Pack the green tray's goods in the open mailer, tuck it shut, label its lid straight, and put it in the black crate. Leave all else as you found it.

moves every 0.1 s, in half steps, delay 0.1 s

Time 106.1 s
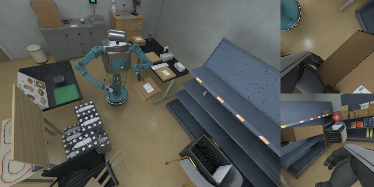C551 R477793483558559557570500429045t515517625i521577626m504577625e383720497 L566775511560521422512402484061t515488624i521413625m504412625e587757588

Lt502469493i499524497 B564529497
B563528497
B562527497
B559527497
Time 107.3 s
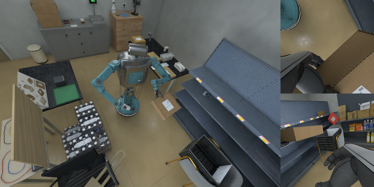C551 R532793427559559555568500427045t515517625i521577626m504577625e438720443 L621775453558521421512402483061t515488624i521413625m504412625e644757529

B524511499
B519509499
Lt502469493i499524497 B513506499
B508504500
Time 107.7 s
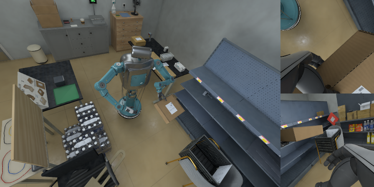C551 R540793419559559555568500427045t515517625i521577626m504577625e446720435 L629775444557521421512402483061t515488624i522413625m504412625e653757521

hold
B503501500
B507503499
B513507499
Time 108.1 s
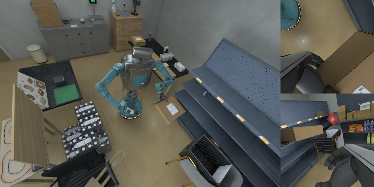C551 R542793417559559555568500427045t515517625i521577626m504577625e448720433 L631775443557521421512402483061t515488624i521413625m504412625e655757519

B519510499
B524512499
B529514499
B533516499
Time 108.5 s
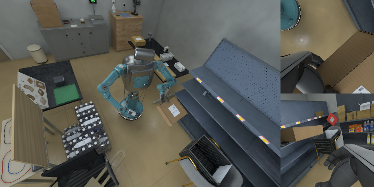C551 R549793410560559555568500426045t515517625i521577626m504577625e457720425 L638775435557521420512402483061t515488624i521413625m504412625e663757510

B537519498
B541521498
B546523498
B549524498
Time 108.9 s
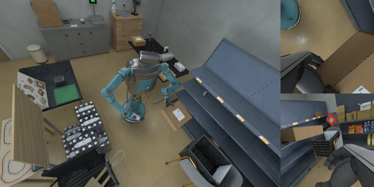C551 R560793399560559554567500426045t515517625i521577626m504577625e467720416 L650775424557521420512402483061t515488624i521413625m504412625e674757500

B552526498
B555527498
B558529497
B560530497
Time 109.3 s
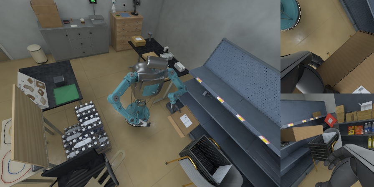C551 R581793379560559554567500426045t515517625i521577626m504577625e490720394 L670775403556521420512402483061t515488624i521413625m504412625e698757476

B562531498
B563531498
B564532497
B565532497
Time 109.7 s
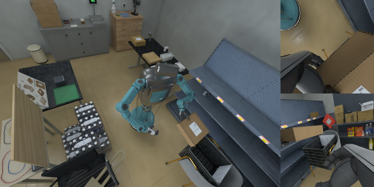C551 R599793360560559554566500425045t515517625i521577626m504577625e506720378 L689775383556521419512402483061t515488624i521413625m504412625e714757459

B565532497
B565532497
B564532497
B563532497
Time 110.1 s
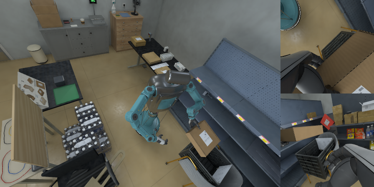C551 R621793337561559553566500424045t515517625i521577626m504577625e528720357 L711775360555521419511402483061t515488624i521413625m504412625e737757435

B561531497
B559530498
B557528498
B555527498
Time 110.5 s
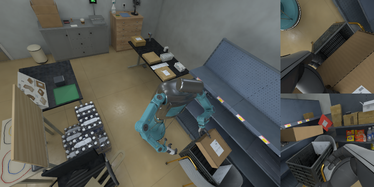C551 R642793316561559553565500424045t515517625i521577626m504577625e549720336 L732775338554521419511402483061t515488624i521413625m504412625e759757413

B552526498
B548524498
B545522498
B541520498
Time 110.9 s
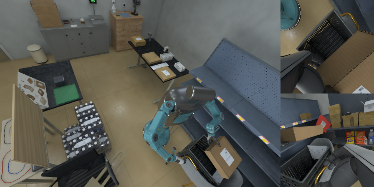C551 R660793297562559552564500424045t515517625i521577626m504577625e567720318 L750775318554521418511402483061t515488624i521413625m504412625e777757394

B536518498
B532516498
B527514499
B522511499
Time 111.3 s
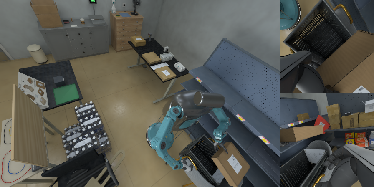C551 R673793283562559552564500423045t515517625i521577626m504577625e581720303 L763775303553521418511402483061t515488624i521413625m504412625e792757377

B518509499
B513506499
B507504500
hold
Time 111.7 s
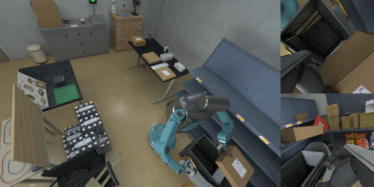C551 R678793278562559552564500423045t515517625i521577626m504577625e585720299 L768775298553521418511402483061t515488624i521413625m504412625e796757373

hold
hold
hold
hold
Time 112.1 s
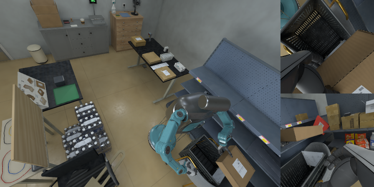C551 R678793278562559552564500423045t515517625i521577626m504577625e586720299 L769775298553521418511402483061t515488624i521413625m504412625e796757373

hold
L501508514509498507500
L502516527520498514500
L504520531526496518500
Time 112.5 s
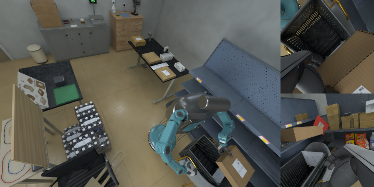C551 R678793277562559552564500423045t515517625i521577626m504577625e586720299 L769776299553524419513403480061t515488624i521413625m504412625e797757373

L504522531526496518500
L504522531526496518500
L504522531526496518500e511488506
L503522529526496518500e517478504
